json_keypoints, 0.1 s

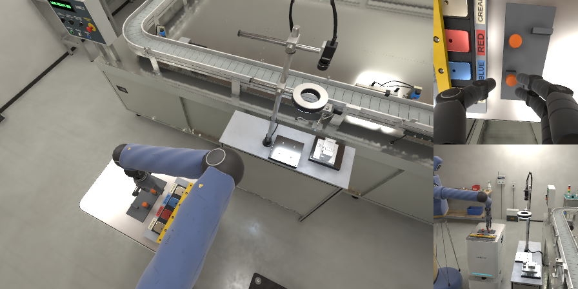R 683 -25 33, -1 0 -100, 30 95 0, 36, tips 0 -30 177, 15 28 178, -15 29 178. Base. Camera 361 -469 1111, 49 12 -86, 13 -99 -7
{"arm": {"points": [683.5, -25.5, 152.9, 674.4, -51.8, 32.9, 691.3, 1.2, 32.9], "thumb": [0.0, -29.9, 176.7], "index": [15.2, 28.0, 177.6], "middle": [-15.2, 28.5, 177.7]}, "base": [0.0, 0.0, 0.000]}

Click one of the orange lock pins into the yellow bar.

{"arm": {"points": [687.9, -18.5, 152.8, 679.5, -44.5, 32.7, 696.5, 8.6, 32.9], "thumb": [0.0, -29.6, 176.8], "index": [15.2, 28.1, 177.6], "middle": [-15.2, 28.6, 177.7]}}
